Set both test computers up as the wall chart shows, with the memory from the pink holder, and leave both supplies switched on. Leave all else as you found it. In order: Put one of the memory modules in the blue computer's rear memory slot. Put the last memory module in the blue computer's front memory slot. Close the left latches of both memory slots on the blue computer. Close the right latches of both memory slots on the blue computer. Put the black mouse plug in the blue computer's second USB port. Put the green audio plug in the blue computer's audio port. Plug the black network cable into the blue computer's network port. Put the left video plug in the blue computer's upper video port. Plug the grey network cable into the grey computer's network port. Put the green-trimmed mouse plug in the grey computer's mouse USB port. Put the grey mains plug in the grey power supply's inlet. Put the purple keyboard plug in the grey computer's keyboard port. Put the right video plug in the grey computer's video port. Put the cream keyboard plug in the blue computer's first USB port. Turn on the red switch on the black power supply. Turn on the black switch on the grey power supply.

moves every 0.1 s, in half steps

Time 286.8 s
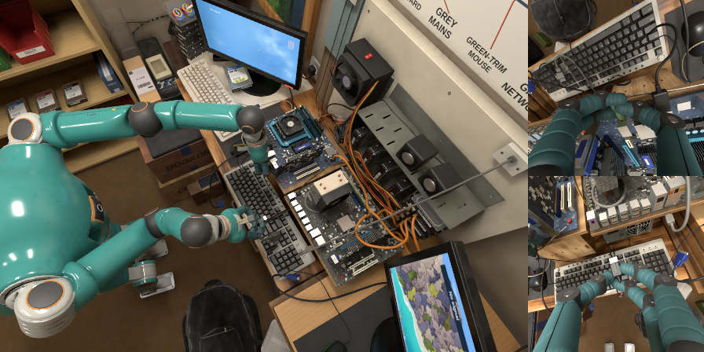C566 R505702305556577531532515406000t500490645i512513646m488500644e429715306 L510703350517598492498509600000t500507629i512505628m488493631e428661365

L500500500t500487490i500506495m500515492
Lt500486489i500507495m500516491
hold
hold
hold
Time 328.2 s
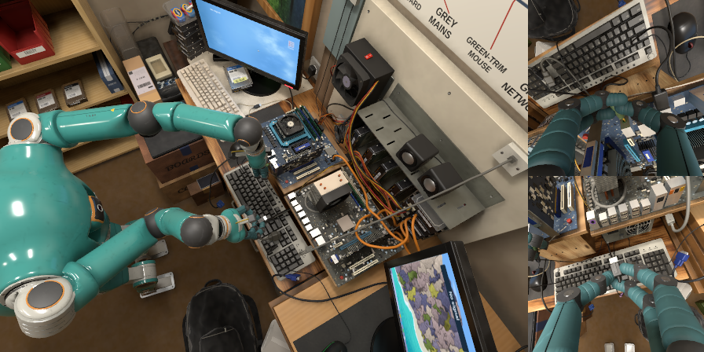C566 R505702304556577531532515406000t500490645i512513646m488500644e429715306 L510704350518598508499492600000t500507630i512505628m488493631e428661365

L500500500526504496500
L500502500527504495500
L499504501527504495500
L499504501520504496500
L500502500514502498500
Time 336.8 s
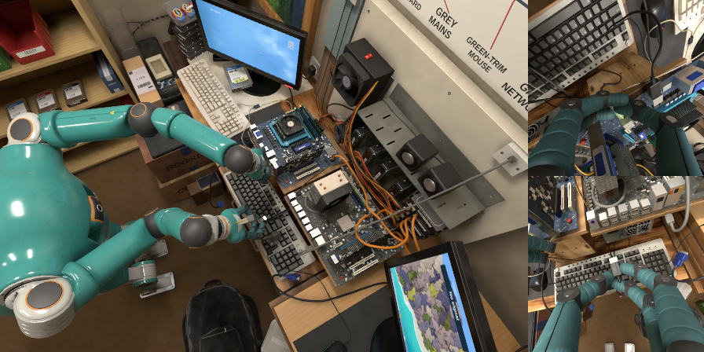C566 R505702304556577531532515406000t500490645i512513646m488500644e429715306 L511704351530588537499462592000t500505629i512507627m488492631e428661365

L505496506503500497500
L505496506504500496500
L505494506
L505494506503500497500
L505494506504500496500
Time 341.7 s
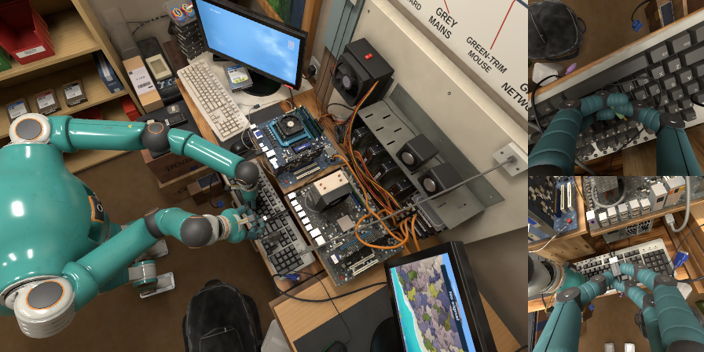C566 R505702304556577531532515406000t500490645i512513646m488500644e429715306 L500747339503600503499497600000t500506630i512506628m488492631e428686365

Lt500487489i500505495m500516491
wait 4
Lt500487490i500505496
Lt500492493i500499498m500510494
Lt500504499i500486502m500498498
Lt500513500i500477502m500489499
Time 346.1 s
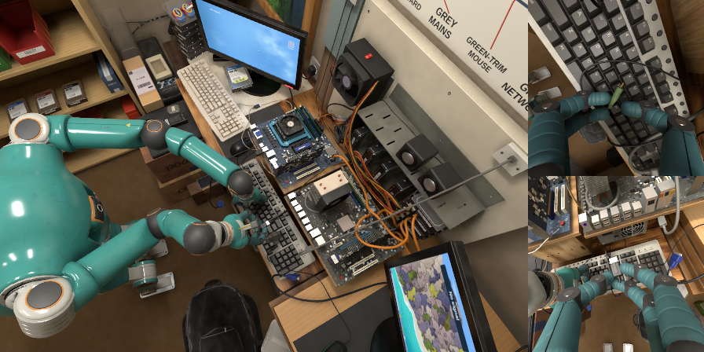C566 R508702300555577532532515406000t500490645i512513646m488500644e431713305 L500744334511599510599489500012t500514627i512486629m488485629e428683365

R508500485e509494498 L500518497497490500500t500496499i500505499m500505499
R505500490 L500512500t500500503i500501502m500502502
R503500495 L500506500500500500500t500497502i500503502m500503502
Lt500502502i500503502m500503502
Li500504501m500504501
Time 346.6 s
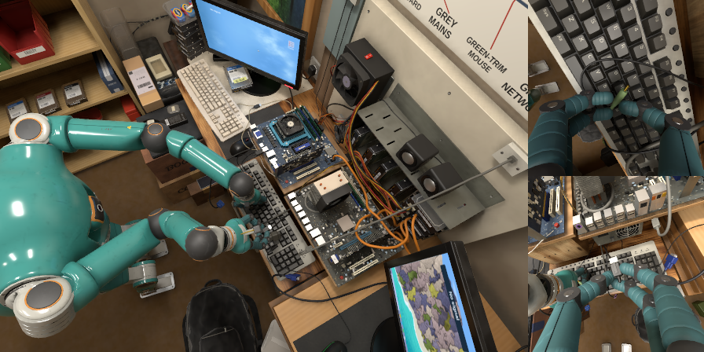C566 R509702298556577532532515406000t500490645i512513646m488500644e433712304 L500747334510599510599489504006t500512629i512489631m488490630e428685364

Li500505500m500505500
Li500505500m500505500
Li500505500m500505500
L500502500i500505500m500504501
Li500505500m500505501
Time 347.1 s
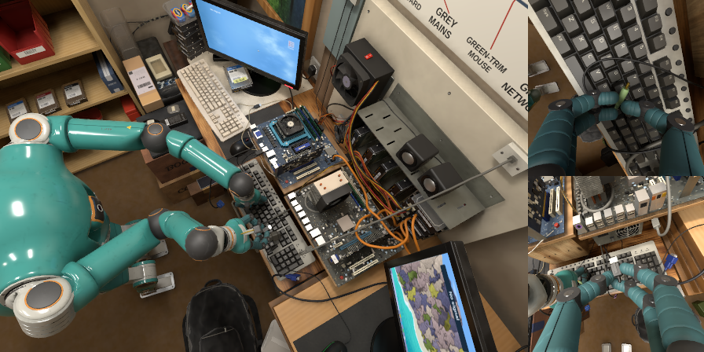C566 R509702298556577531532515406000t500490645i512513646m488500644e433712304 L500747334511599510599489504002t500515630i512496631m488496630e428685364

Lt500494497i500504497m500503498
Lt500483490i500511492m500510493
Lt500475482i500518486m500516487
L500500500t500475480i500520484m500516487
Lt500476481i500522484m500513490
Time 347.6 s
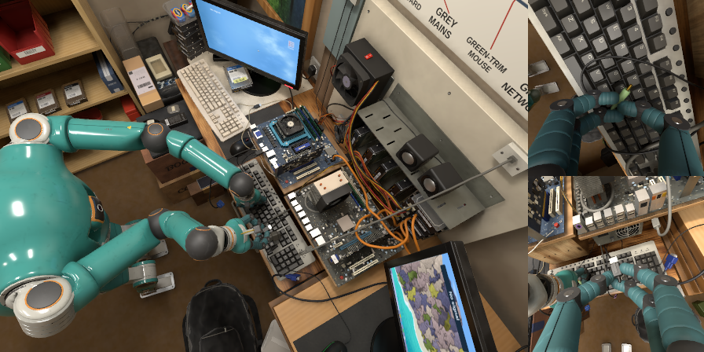C566 R509702298556577531532515406000t500490645i512513646m488500644e433712304 L500747334510599510599489504000t500510629i512496630m488503627e428685364

L500498500m500513490
L500494500m500513490
L500488500t500477481i500523484
L500480500
L500472500
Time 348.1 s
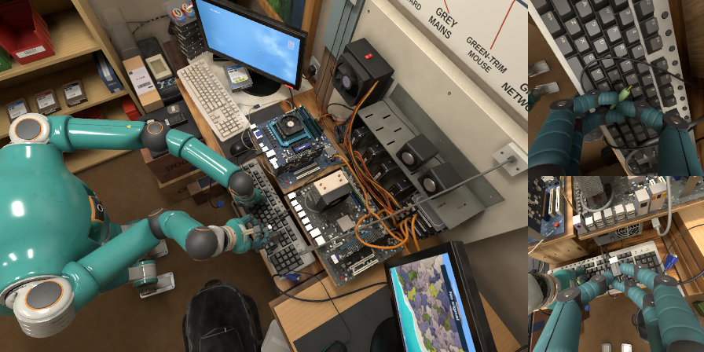C566 R509702298556577531532515406000t500490645i512513646m488500644e433712304 L500745334510599510599489504000t500509629i512496631m488505628e428683365

L501468499
L501468499
L500476500
L499484501
L500492500
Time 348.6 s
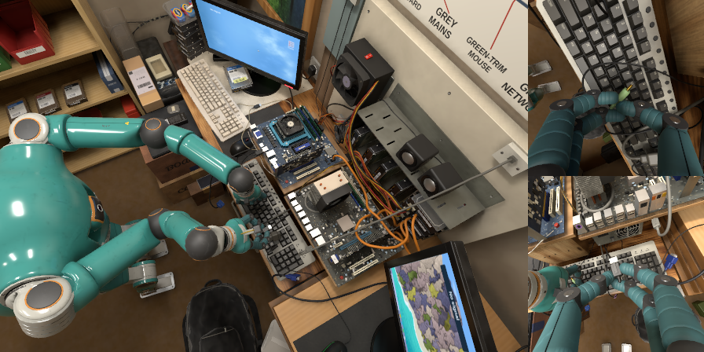C566 R509702298556577531532515406000t500490645i512513646m488500644e433712304 L500738334511599510599489504000t500509629i512495631m488505628e429680365

hold
hold
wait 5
Lt500478481i500523484
Lt500480484i500521486m500510491
Lt500482486i500520488m500509493
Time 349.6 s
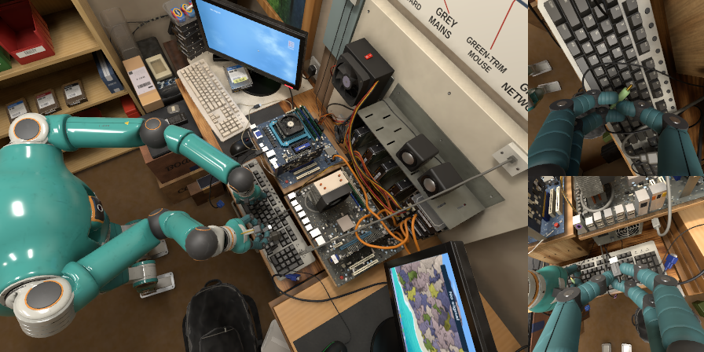C566 R509702298556577531532515406000t500490645i512513646m488500644e433712304 L500737334511599510599489504000t500509630i512495631m488505628e429680365

Lt500484488i500518489m500507494
Lt500486490i500516491m500505495
Lt500488491i500514492m500503496
Lt500490493i500512494m500501498
Lt500492495i500511495m500500499
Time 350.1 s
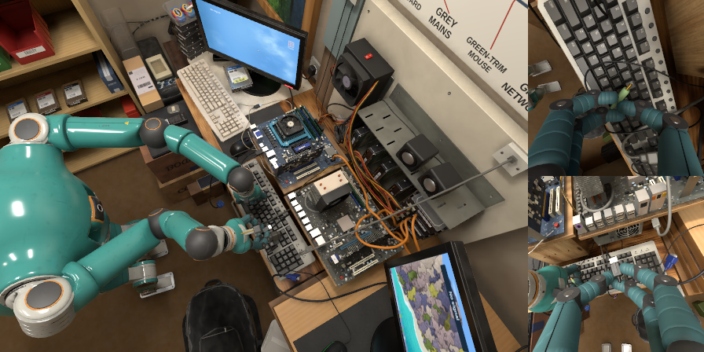C566 R509702298556577531532515406000t500490645i512513646m488500644e433712304 L500737334510599510599489504000t500510630i512495632m488504629e429680365

Lt500495497i500509497m500498500
Lt500496497i500508497m500498500
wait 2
Lt500494496
Lm500501499
Lt500493495i500508495
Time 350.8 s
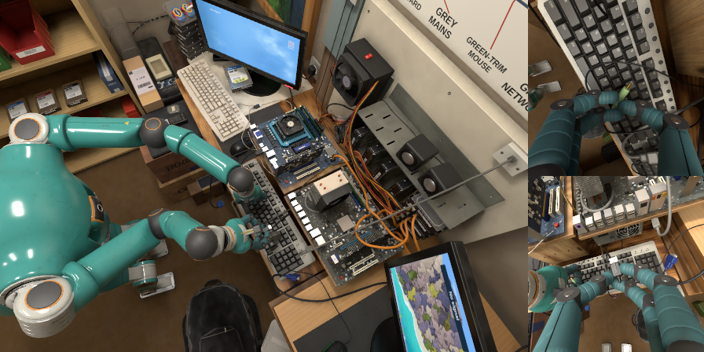C566 R509702298556577531532515406000t500490645i512513646m488500644e433712304 L500737334511599510599489504000t500511631i512496633m488502629e429680365

L499498499500498500500
L495492497499492499500t500492495i500509495m500502499e501490507
L489484494496484498500
L481476487492472499500t500491494i500510494m500503498
L476470481487460501500
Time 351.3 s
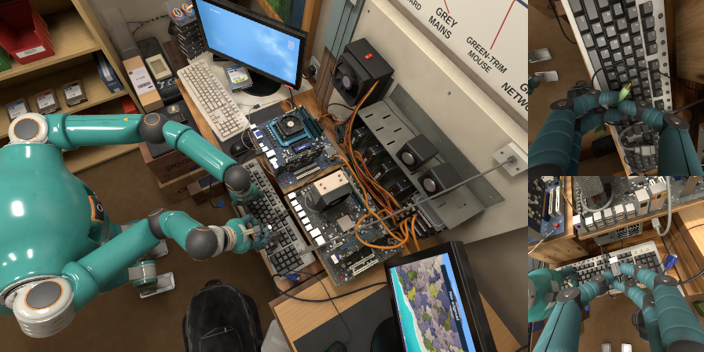C566 R509702298556577531532515406000t500490645i512513646m488500644e433712304 L497733332510599507597489521000t500511631i512496632m488503629e428678368

L470460478487450501500t500490493i500511494
L466454474484444500500
L466454474484442500500t500489492i500512493m500504497
L467456478486442502500e494486524
L470458478484440503500e496486520
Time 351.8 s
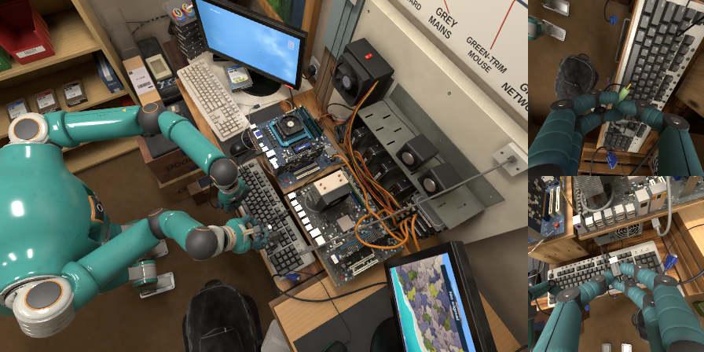C566 R509702298556577531532515406000t500490645i512513646m488500644e433712304 L488721325509600497573495569000t500511631i512496632m488503629e427675375

L474460480484440503500e498492515
L477466483486442505500e498496513
L478464484484442506500e498496513
L481464485484442506500e496494514
L482468486485442508500e498496510
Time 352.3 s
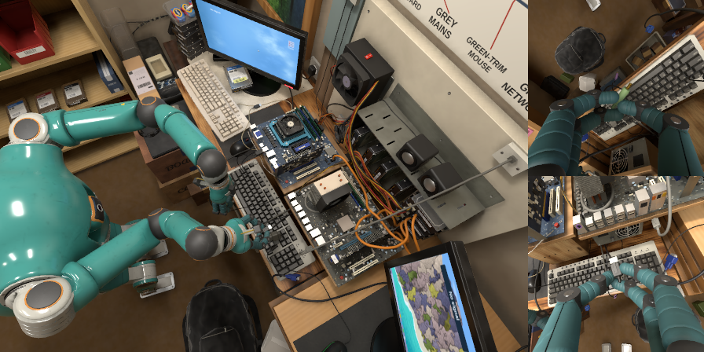C566 R509702298555577531532515406000t500490645i512513646m488500644e433712304 L482711320509599487525511596000t500511631i512496632m488503629e426673379

L482468486485442510500e496494511
L484470488485442510500
L486470491485444510500
L488472492485444513500
L489474494485442513500
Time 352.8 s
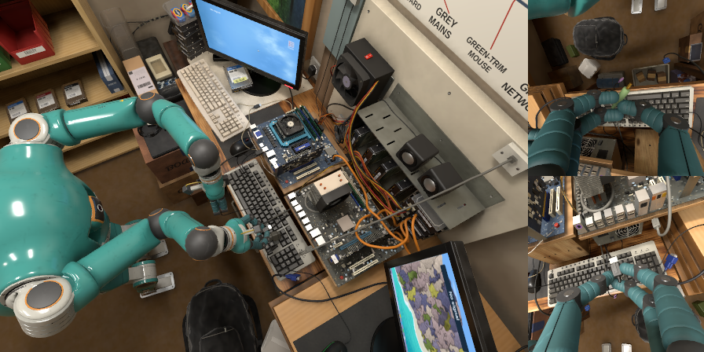C566 R509702298556577531532515406000t500490645i512513646m488500644e433712304 L477703317508597477470524592000t500511631i512496632m488503629e425672382

L490474495485442513500
L492476494484444515500
L493478495485444516500
L496480498486444518500
L497480500485446519500
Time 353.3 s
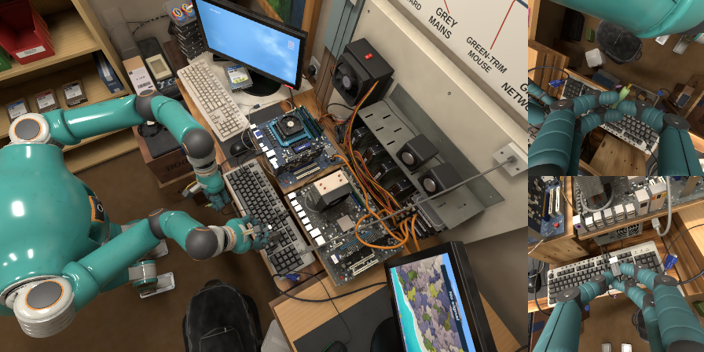C566 R509702298556577531532515406000t500490645i512513646m488500644e433712304 L476697316509594468428528564000t500511631i512496632m488503629e424673385

L499482501485446519500
L500482503485446519500e492496518
L500484503485446519500
L503486503484446522500
L505488506483446523500
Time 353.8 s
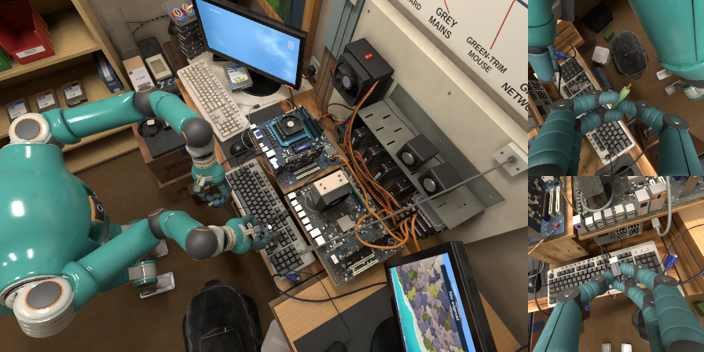C566 R509702298556577531532515406000t500490645i512513646m488500644e433712304 L476692316510590458402516510000t500511631i512496632m488503629e423673389

L507490507483446523500
L508490509484448525500
L509492510484448525500
L511494512483448526500
L511496512483448526500
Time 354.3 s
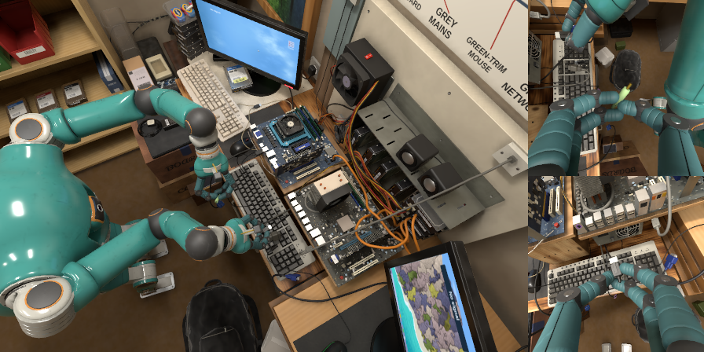C566 R509702298556577531532515406000t500490645i512513646m488500644e433712304 L478689319512585449409490460000t500511631i512496632m488503629e421675392

L513498515484450527500
L515498516483452529500
L516500518483450529500
L516502518483450529500
L519502518481452530500
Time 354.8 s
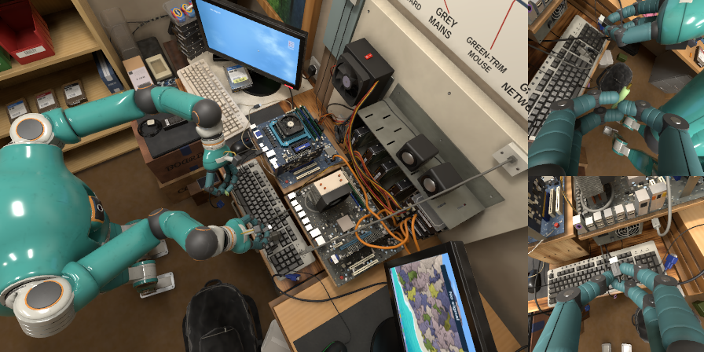C566 R509702298556577531532515406000t500490645i512513646m488500644e433712304 L483689323515580442443459429000t500511631i512496632m488503629e420678395

L520504520482452532500e492504512
L521506524481452533500e492506512
L523506525481454533500e494508511
L525510526481454533500e494512508
L525512526479454534500e495510507
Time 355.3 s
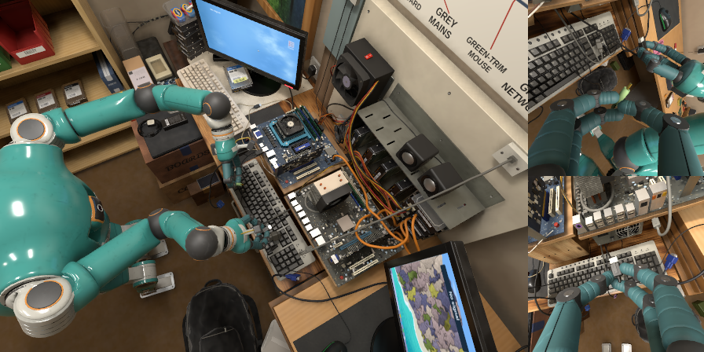C566 R509702298556577531532515406000t500490645i512513646m488500644e433713304 L489691330518574435494435424000t500511631i512496632m488503629e418680398

L525512526479456534500
L528516529479456534500
L531516532479456534500
L533520535479458537500
L536524535479460537500
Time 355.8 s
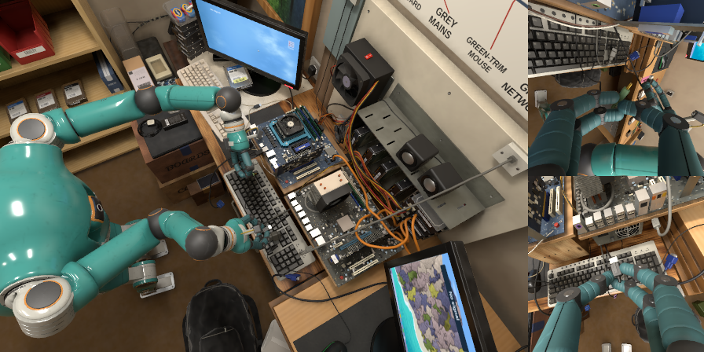C566 R509702298556577531532515406000t500490645i512513646m488500644e432712304 L497695337522568430541428444000t500511631i512496632m488503629e417683399

L536524535479460537500
L533522532481462533500
L528520529483468529500
L521516521487476522500
L515510514492484515500
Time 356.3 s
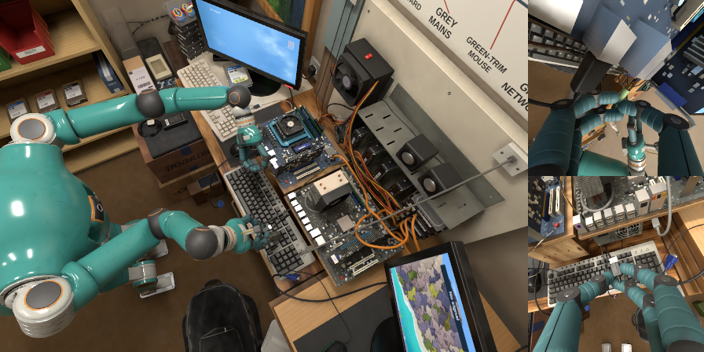C566 R509702298556577531532515406000t500490645i512513646m488500644e432712304 L505700345525562426575439474000t500511631i512496632m488503629e418684396

L507504507497492505500t500490494i500511494m500503498
Lt500493495i500509495m500501499
Lt500495497i500507497m500499500
hold
hold
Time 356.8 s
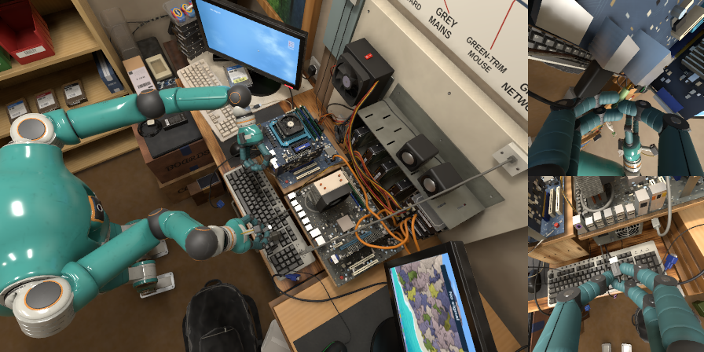C566 R509702298556577531532515406000t500490645i512513646m488500644e432712304 L506701346526562426577441478000t500511631i512496633m488502629e418684396

hold
Lt500493495i500508495m500501499
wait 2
Lt500492495i500509495m500502499
hold
Lt500491494i500510494m500503498
hold
Lt500490493i500511494m500503498
hold
Lt500489492i500512493m500504497
L501500501497500497500
L501500504494504487500
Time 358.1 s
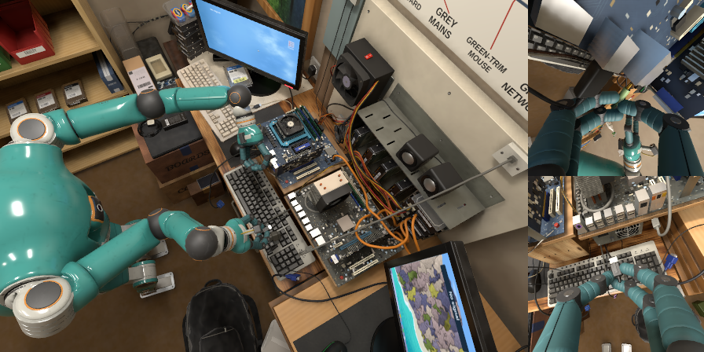C566 R509702298556577531532515406000t500490645i512513646m488500644e432712304 L506701346527561426577440478000t500511631i512496632m488503629e418685396

L501504507489506475500t500491494i500510494m500502498
L502506509485508468500t500494496i500508496m500500499
L502508509485508471500t500495496i500507496m500499500
L504506507490504482500
hold
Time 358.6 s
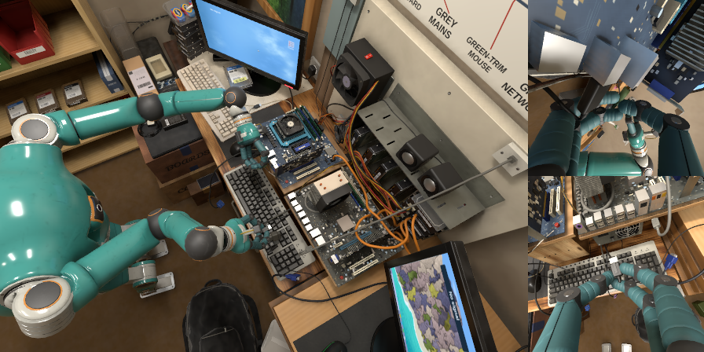C566 R509702298556577532532515406000t500490645i512513646m488500644e432712304 L507700347535547418560422481000t500511631i512496632m488502629e414693400

hold
L501506501497502500500t500493496i500508496m500501500
hold
Lt500492495i500509495m500502499
hold
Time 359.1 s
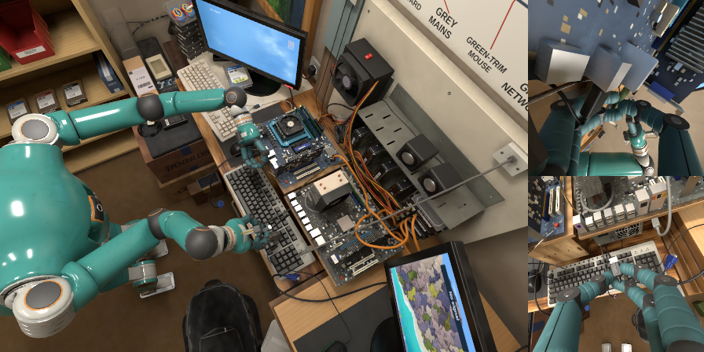C566 R509702298556577531532515406000t500490645i512513646m488500644e432712304 L507701348534546418559422481000t500511631i512496633m488502629e414693400

Lt500491494i500510494m500503498
hold
Lt500490493
L504502502503504503500
L507502505504506504500t500489492i500511493m500504497
L510498505503504503500
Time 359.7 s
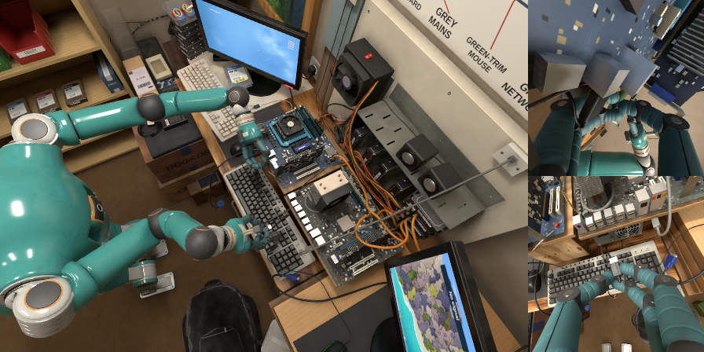C566 R509702298556577531532515406000t500490645i512513646m488500644e432712304 L507701348532548418560423478000t500511631i512496632m488502629e416691398

L508498506
L510498505t500490494i500510494m500503498
L511500506t500493496i500508496m500501500
L511500506t500495496i500507496m500499500
L500500500
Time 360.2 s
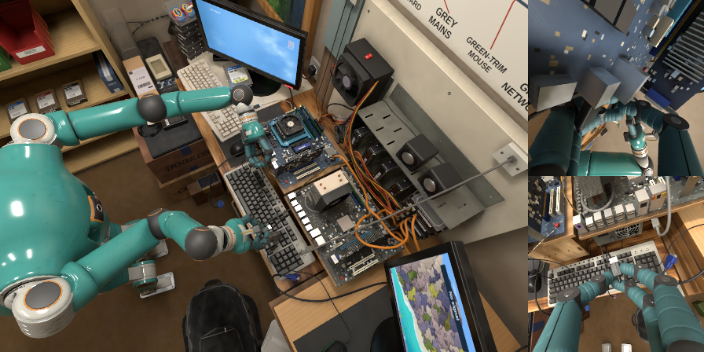C566 R509702298556577531532515406000t500490645i512513646m488500644e432712304 L509701349530549418561424477000t500511631i512495632m488502629e418688395

hold
Lt500493496i500508496m500501499
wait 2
Lt500492495i500509495m500502499
hold
Lt500491494i500510494m500503498
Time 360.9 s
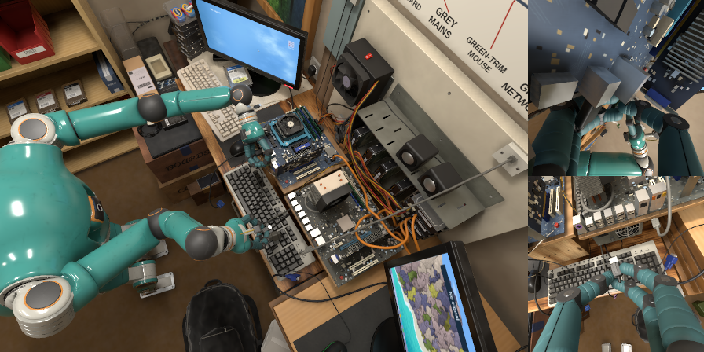C566 R509702298556577531532515406000t500490645i512513646m488500644e433712304 L509701349531549418561424477000t500511631i512496632m488502629e418689396

L501500501
L505500503t500490493i500511494m500504498
L508500506
L512500508
L516500510t500489492i500512493m500504497
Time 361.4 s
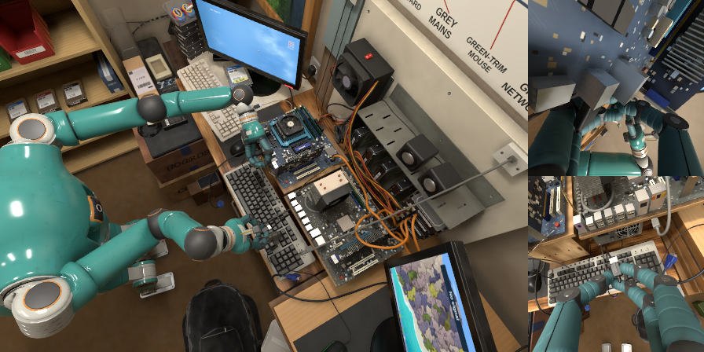C566 R508702298556577531532515406000t500490645i512513646m488500644e432712304 L510701349530549418561424477000t500510631i512495632m488502629e419688394

L519500513
L520500514
L525502516t500492494i500511494m500502498
L505504503500500500500t500495496i500510496m500501499
L500504503t500496497i500509497m500500501
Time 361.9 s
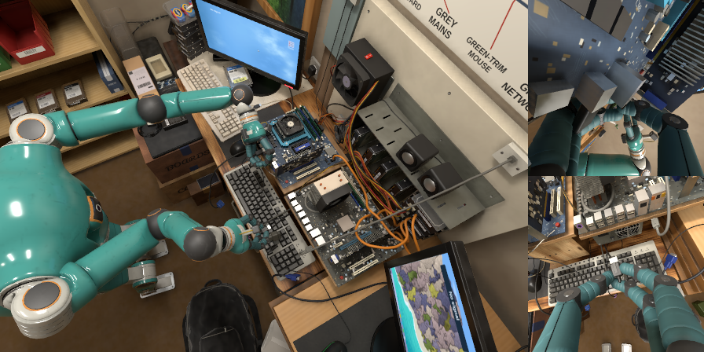C566 R508702298556577532532515406000t500490645i512513646m488500644e432712304 L511701350532548418561423479000t500510631i512494632m488502629e419688394

hold
Li500509496m500501499
hold
Lt500493495i500510495
L503502503
L499502501503502500500t500492495m500503499
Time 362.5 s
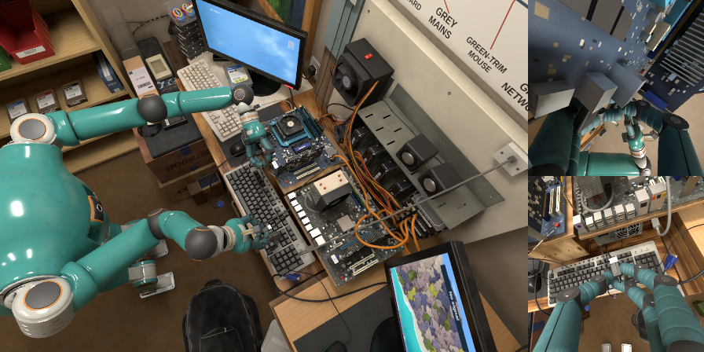C566 R509702298556577531532515406000t500490645i512513646m488500644e433712304 L510701350531548418561424478000t500510631i512495633m488502629e419688394

L493502498
L492502497t500491494i500511494m500503498
hold
L495500497
Lt500489492i500512493m500504497
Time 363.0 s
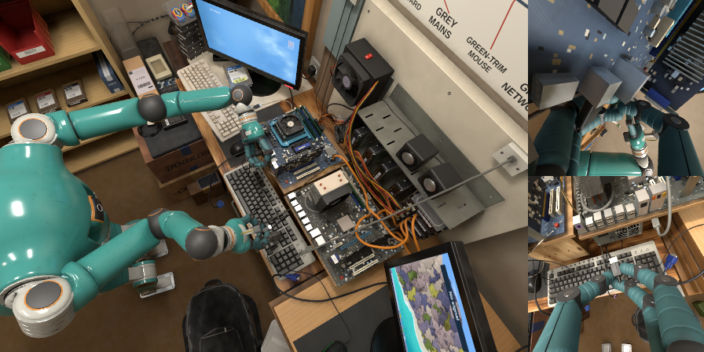C566 R509702298556577531532515406000t500490645i512513646m488500644e432712304 L509701349531549418561424477000t500511631i512495633m488502629e418689395

hold
hold
L496500498t500491494i500511494m500502498
L495500497t500494496i500508496m500500499
L493498495500500506500
